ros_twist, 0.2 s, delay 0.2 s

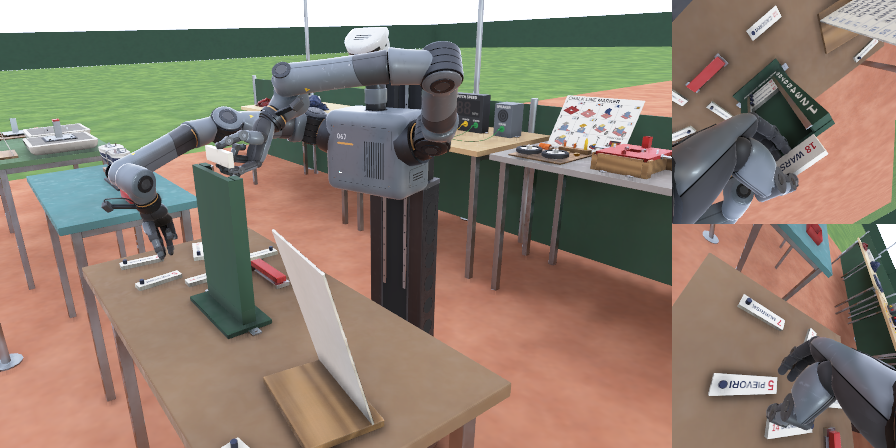R 637 -290 83, 3 33 -94, -68 -69 -26, 45, tips 17 16 124, 26 76 124, 6 78 125, -13 40 67. L 628 -5 376, 96 -27 -1, 1 1 100, 27, tips 17 -25 124, 25 -68 125, 6 -69 124, -14 -43 56. Base. Camera 1345 895 612, -73 -60 -34, -63 78 -3

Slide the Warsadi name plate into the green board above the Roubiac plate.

right_twist: {linear: {x: 0.029, y: -0.016, z: -0.019}, angular: {x: -0.40, y: -0.05, z: 0.58}}
right_gripper: {position: 0.045}
right_thumb: {thumb_x: 0.000, thumb_y: 0.000, thumb_z: 0.000}
right_index: {index_x: 0.000, index_y: 0.000, index_z: 0.000}
right_middle: {middle_x: 0.000, middle_y: 0.000, middle_z: 0.000}
right_ring: {ring_x: 0.000, ring_y: 0.000, ring_z: 0.000}
left_twist: {linear: {x: 0.000, y: 0.000, z: 0.000}, angular: {x: 0.00, y: 0.00, z: 0.00}}
left_gripper: {position: 0.013}
left_thumb: {thumb_x: 0.000, thumb_y: 0.000, thumb_z: 0.000}
left_index: {index_x: 0.000, index_y: 0.000, index_z: 0.000}
left_middle: {middle_x: 0.000, middle_y: 0.000, middle_z: 0.000}
left_ring: {ring_x: 0.000, ring_y: 0.000, ring_z: 0.000}
cmd_vel: {linear: {x: 0.000, y: 0.000}, angular: {z: 0.00}}
